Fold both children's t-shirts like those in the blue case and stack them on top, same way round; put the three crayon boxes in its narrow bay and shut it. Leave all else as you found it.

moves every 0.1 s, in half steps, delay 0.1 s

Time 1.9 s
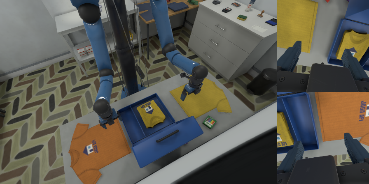C556 R441694317500600500412500453094e429661392 L566689360500600500412500453094e538650432

hold
L506506509
L513516523
L522530542
L532540556
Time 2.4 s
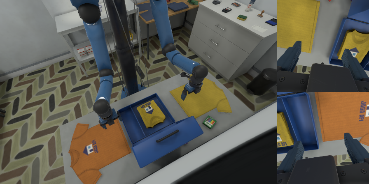C556 R441694317500600500412500453094e429661392 L568692363500600500412500453094e539652434

L537546566
L537546571
L535542572
L533540573
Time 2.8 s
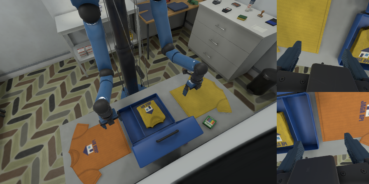C556 R441694317500600500412500453094e429661392 L576702378500600500412500453094e539659445

L532538575
L531534579
L529526582
L526522583
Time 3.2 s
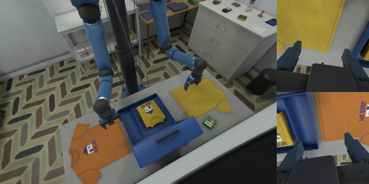C556 R441694317500600500412500453094e429661392 L583710397500600500412500453094e537666461

L525520585503500499500
L524518586
L521518587
L519516586502500501500
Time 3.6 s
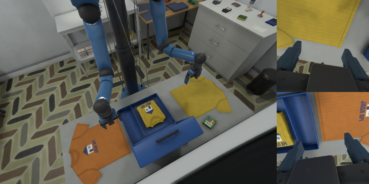C556 R441694317500600500412500453094e429661392 L588714414500600500412500453094e534669469

L518514587
L517514589503500499500
L515514588504500501500
L513514588
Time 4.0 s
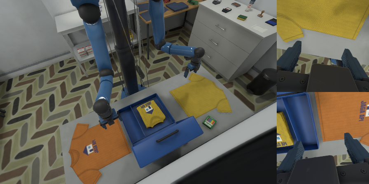C556 R441694317500600500412500453094e429661392 L591718433499600501412500453094e529671478

L511512590
L510510589
L510508589503500499500
L506508591
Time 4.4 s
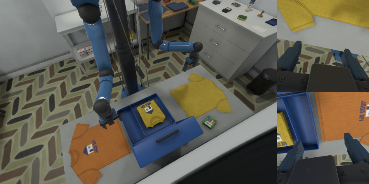C556 R441694317500600500412500453094e429661392 L594720455499600503412500453094e522672485

L504506590
L504506590503498502500
L504504590
L501502590
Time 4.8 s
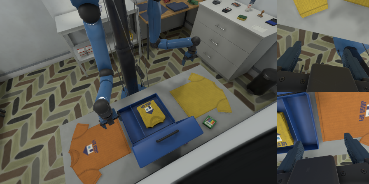C556 R441694317500600500412500453094e429661392 L595722473498600503412500452094e518672487

L498502578
L498500559503500499500
L500500536
L500500514
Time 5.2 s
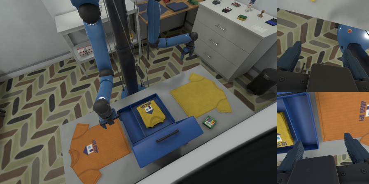C556 R441694317500600500412500453094e429661392 L594722488498600504412500452094e516672487

hold
hold
hold
B500505500
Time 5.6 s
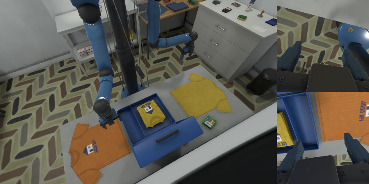C556 R441694317500600500412500453094e429661392 L594722489498600505412500452094e516672487

B500513500
B500522501
B500530501
B500537501
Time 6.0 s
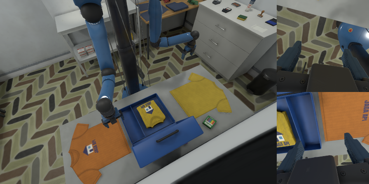C556 R446695320501600500412501452094e434661395 L599721492498600505412501452094e520672490

B500543501
B500548501
B500552501
B500554501
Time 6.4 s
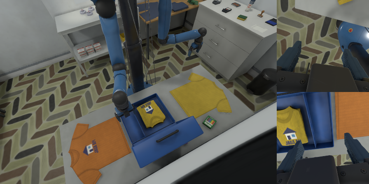C556 R465694330500600500412500452094e450661403 L617722502498600505412500452094e537672499

B500556502
B500556502
B500555502
B500553501
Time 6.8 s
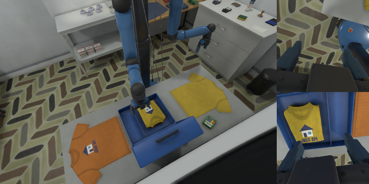C556 R491694343500600500412500452094e478661418 L642722517498600505413500451094e564672514

B500550501
B500545501
B500539501
B500532501
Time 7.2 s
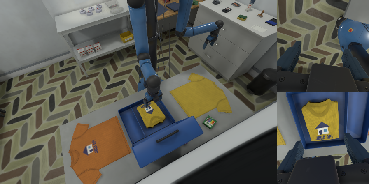C556 R508694352500600500413500451094e493661426 L658722526497600505413500451094e578672522

B500524501
B500516500
B500508500
hold
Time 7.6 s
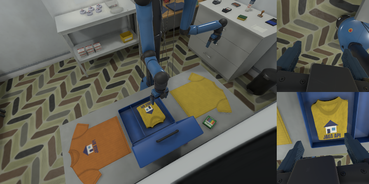C556 R517694357500600500413500451094e503661431 L667722531497600504413500451094e588672527

hold
hold
hold
hold
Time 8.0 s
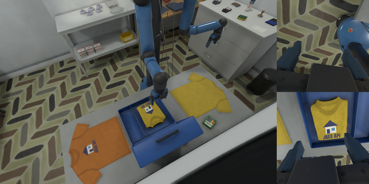C556 R515695356500600500413500451094e503661431 L666722530498600505413500451094e588672527

R505500503500500500497 L503502499500500500497 B500500500
R511508512497500498500 L500500483498500499500
R520518523495500497500 L495498461495500497492
R531526536491500496500 L491498436491502496500
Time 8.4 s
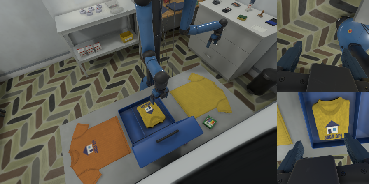C556 R518696358501600499413500451094e503661433 L666722528498600504413500451086e588672527

R542534548487500494500 L488498417489502495494
R549536555486502493489 L486498411487500494500
R551534556487502494483 L483498411486500493494
R548530557487500494500 L476498414486502493500
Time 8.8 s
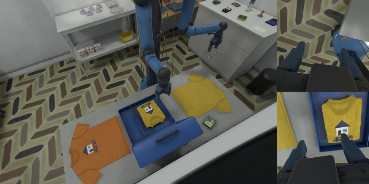C556 R527703369505599489412500452075e503667447 L664722510503600496413501452074e585672528

R547530559487500491494 L468496415485502494493
R547528559487500491500 L457496420485502494500
R546526558486502493494 L450496425486502493494
R546524560486502493500 L441496434484502492500
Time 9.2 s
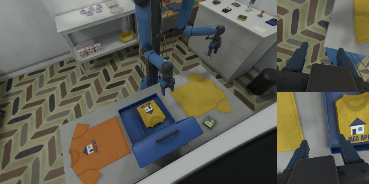C556 R538709382511597479412499452063e500671463 L656721492508599486412500453061e580672531

R547520563487502491494 L434496441483502493494
R547518563487502491500 L431496446485502494500
R545518562484502492495 L429494447485502494495
R544516564484502492500 L427494448486504495500
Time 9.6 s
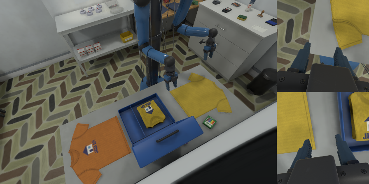C556 R548714396516594468411499454051e494672477 L642720478513596475411500454050e572669540

R546514565484502492494 L426496449487504494494
R546512565484502492500 L424496451487502494500
R542512562486502493497 L427494455486502495500
R533508551488500492500 L440496464489502498500
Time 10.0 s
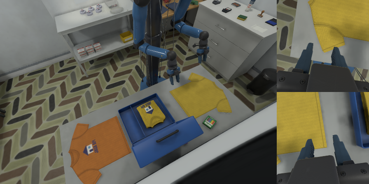C556 R559717412521587455410499456042e482671485 L624719466517592465410500456044e573666556

R523506537492500494500 L458498474492502497500
R514502519 L478498485
L493500496497502501497
L498500499499500502497
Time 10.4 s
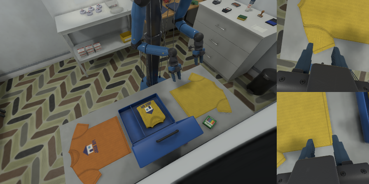C556 R562718417523585452410499457042e479670484 L618719463518591462410500456044e577666559

L500500500500500500500
L500498500
hold
hold
hold
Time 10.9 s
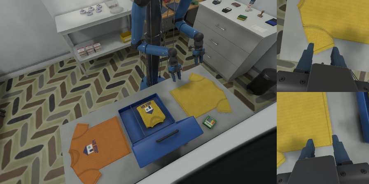C556 R562718417523585452410500456042e479670484 L618719463518590462410500457041e577666559

R500504500 L500504500
R500514500e499512502 L500512500e501514498
R500526500e499528502 L500524500e501528498
R499536502e499538502 L500536500e501538498
R500546500e499540502 L500548500e500540500
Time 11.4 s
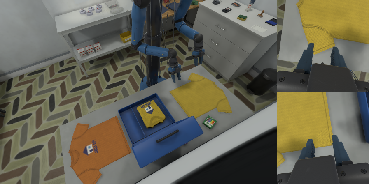C556 R562723417523585452410500456042e479675484 L618723463518591462410500457041e577671559

R500550500e500540500 L500550500e500542500
R500544500e500540500 L500544500e500542500
R500542500e500540500 L500542500e500542500
R500540500e500540500 L500540500e500542500
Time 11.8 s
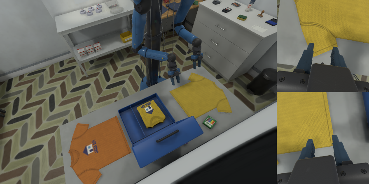C556 R562732417523585452410500456042e479682484 L618732463518591462410500457041e577677559

R500540500e500540500 L500540500e500542500
R500538500e500540500 L500538500e500542500
R500540500e500540500 L500540500e500542500
R500540500e500540500 L500540500e500542500
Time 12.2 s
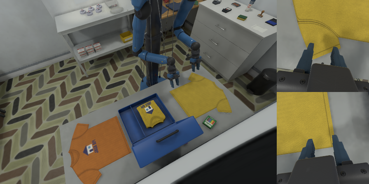C556 R562741417523585452410500456042e479691484 L618742463518591462410500457041e577687559

R500540500e500540500 L500538500e500542500
R500538500e500540500 L500538500e500542500
R500534500e500540500 L500536500e500542500
R500524500e500538500 L500524500e500538500
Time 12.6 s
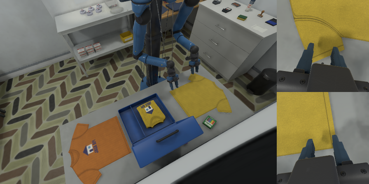C556 R562750417523585452410500456042e479700484 L618751463518591462410500457041e577696559

L500510500
hold
hold
hold
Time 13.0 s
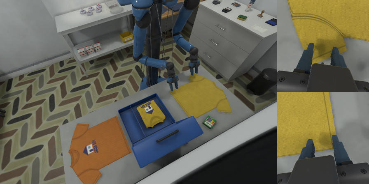C556 R562753417523585452410500456042e479705484 L618754462518590462410500457041e577701559

hold
R499508502 L500506500
R499516502 L500514500
R499524502 L502522501
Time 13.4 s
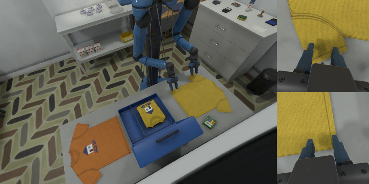C556 R562754417523585452410500456042e479705484 L618755462518590462410500457041e577700559

R499528502 L502526501
R498524503501500498500 L502522501
R499518502 L502516501
L500510500
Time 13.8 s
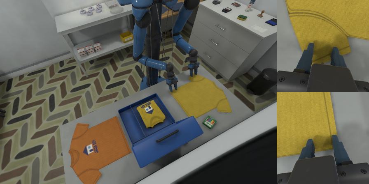C556 R561760418523585453410500456042e478705485 L618760463518590462410500457041e576701559

R500502500
hold
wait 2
R500504500 L499502502
R500506500 L499506502
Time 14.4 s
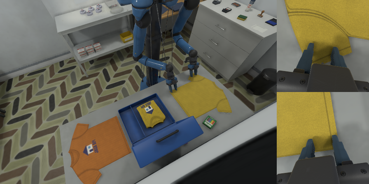C556 R561760418523585453410500456042e478705485 L618761463518591462410500457041e576701559

R500506500 L500508500502500501500
R500506500 L500506500
R500508500 L502508501
hold
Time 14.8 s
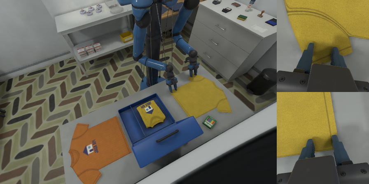C556 R561761418524585452410500456042e478705485 L618761463518591462410500457041e576701558

hold
hold
R500506500
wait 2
R502506501502502501492 L500506500500500500493
R503506502
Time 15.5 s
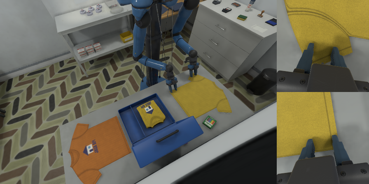C556 R561761418524585452410500456042e478705485 L618761463518591462410500457041e576701558

R506506502500500500490 L500508500502500501490
R506506502
R503506502502500501490 L499506502502500501490
R505506503
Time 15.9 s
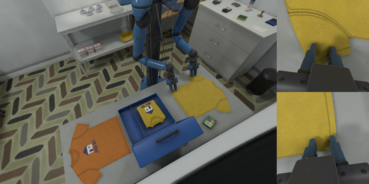C556 R562761418523584452410500457032e479705484 L618761463518591462410500457031e577701558

R505508503502500501492 L502508501500500500493
R506508502
R506508502500500500492 L499508502502500501493
R508506503500500500493 L499508502502500501493
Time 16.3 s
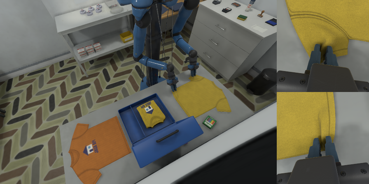C556 R563761419523585452410500457015e479705483 L618761463518590461410500457015e576701558

R506506502502500501495
R504508501 L502508501502500501495
R502508501
hold
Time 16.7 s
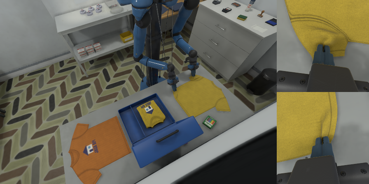C556 R565761419523584452410500457006e480705483 L618761463518591462410500457003e576701558

hold
hold
hold
hold
R500504500505500503500 L501500498503500499500
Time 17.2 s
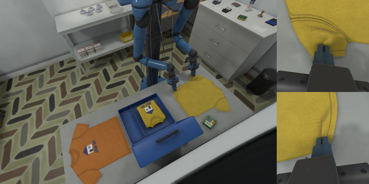C556 R565761419523584452410500457003e480705483 L618761463518591462410499457003e576701558

R501500498509500504500 L502490497506500502500
R502494494511500505500 L505476489508500503500
R503486492514500507500 L507466486509500504500
R504482491516500508500 L508464484509500504500
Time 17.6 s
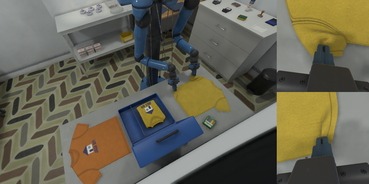C556 R565760418520589459410500457003e484706482 L619757461516593467410500457003e578702554

R504484491516500508500 L509464480509500504500
R505486489514500507500 L511466476509500504500
R505486489514500507500 L514468473508500506500
R506486487516500508500 L515470471508500506500
